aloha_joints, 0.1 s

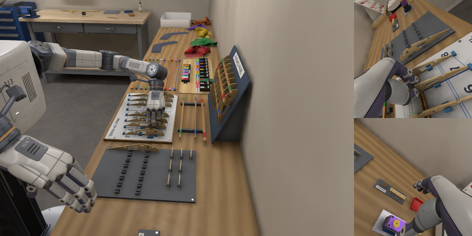R joints 79 88 -50 120 -96 84 -148, 450 -396 263, 0 -1 -100, 100 0 0, 96, tips 15 -12 123, 21 106 124, 4 106 125, -13 107 122, -28 104 102. L joints 59 53 -61 94 106 -70 -55, 523 198 38, -2 -8 -100, -8 99 -7, 0, tips 15 -40 124, 24 -52 126, 6 -54 125, -10 -42 56, -22 -42 51. Torso joints 667. Base. Camera 691 -707 646, -6 84 -54, 100 7 1
[1.036, 0.931, -1.071, 1.639, 1.853, -1.214, -0.955, 0.00, 0.015, -0.040, 0.124, 0.024, -0.052, 0.126, 0.006, -0.054, 0.125, -0.010, -0.042, 0.056, -0.022, -0.042, 0.051, 1.386, 1.528, -0.876, 2.102, -1.674, 1.471, -2.578, 1.00, 0.015, -0.012, 0.123, 0.021, 0.106, 0.124, 0.004, 0.106, 0.125, -0.013, 0.107, 0.122, -0.028, 0.104, 0.102, 0.667, 0.000, 0.000, 0.000]

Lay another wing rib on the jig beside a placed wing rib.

[1.043, 0.931, -1.068, 1.639, 1.855, -1.222, -0.952, 0.00, 0.017, -0.055, 0.119, 0.022, -0.045, 0.123, 0.005, -0.049, 0.122, -0.010, -0.041, 0.056, -0.021, -0.042, 0.051, 1.386, 1.528, -0.875, 2.102, -1.674, 1.471, -2.578, 1.00, 0.015, -0.012, 0.123, 0.021, 0.106, 0.124, 0.004, 0.106, 0.125, -0.013, 0.107, 0.122, -0.028, 0.104, 0.102, 0.667, 0.000, 0.000, 0.000]
